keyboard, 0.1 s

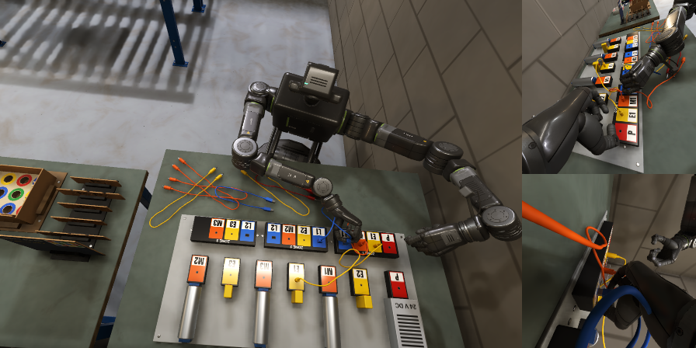R 376 865 197, -3 46 -89, 98 -15 -11, 2, tips 13 35 106, 18 58 110, 7 45 62, -10 43 56, -22 42 51. L 545 758 203, -11 97 23, 90 0 44, 12, tips 18 -28 106, 17 -66 108, 6 -43 74, -10 -40 66, -21 -39 59. Base. Camera 1742, 7 88 47, 100 -8 0

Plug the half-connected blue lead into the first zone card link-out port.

R> thumb -1 -3 1 index -1 3 2
